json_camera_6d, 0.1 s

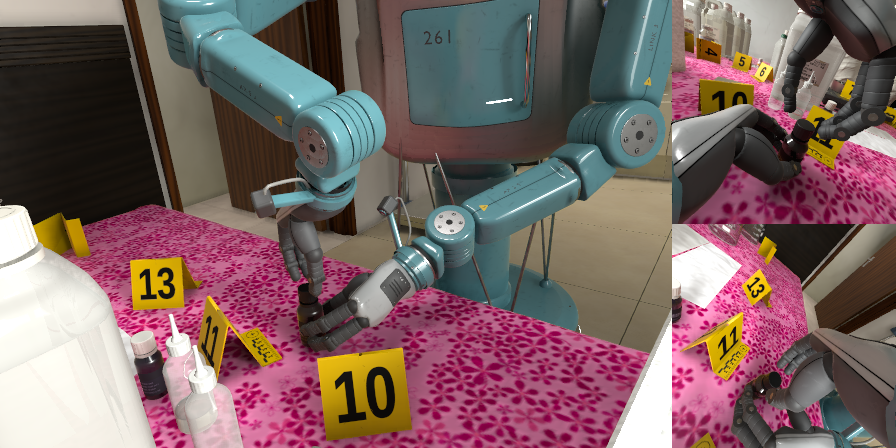R -39 70 571, 9 93 35, -44 -28 85, 36, tips 15 22 124, 21 72 125, 4 72 125. L -27 135 597, -80 47 39, 23 -37 90, 27, tips 16 -26 124, 22 -68 125, 5 -68 125. Camera 363, -9 -93 -35
{"right": {"position": [-0.039, 0.070, 0.571], "rotation": [-0.894, 0.233, -0.382, -0.438, -0.280, 0.854], "gripper": 0.036, "thumb": [0.015, 0.022, 0.124], "index": [0.021, 0.072, 0.125], "middle": [0.004, 0.072, 0.125]}, "left": {"position": [-0.027, 0.135, 0.597], "rotation": [-0.562, -0.806, -0.185, 0.226, -0.365, 0.903], "gripper": 0.027, "thumb": [0.016, -0.026, 0.124], "index": [0.022, -0.068, 0.125], "middle": [0.005, -0.068, 0.125]}}

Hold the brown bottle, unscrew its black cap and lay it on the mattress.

{"right": {"position": [-0.039, 0.069, 0.571], "rotation": [-0.996, 0.083, 0.039, 0.007, -0.356, 0.935], "gripper": 0.036, "thumb": [0.015, 0.021, 0.124], "index": [0.021, 0.072, 0.125], "middle": [0.004, 0.072, 0.125]}, "left": {"position": [-0.027, 0.134, 0.597], "rotation": [-0.562, -0.806, -0.185, 0.226, -0.365, 0.903], "gripper": 0.012, "thumb": [0.019, -0.053, 0.115], "index": [0.021, -0.050, 0.119], "middle": [0.004, -0.058, 0.122]}}
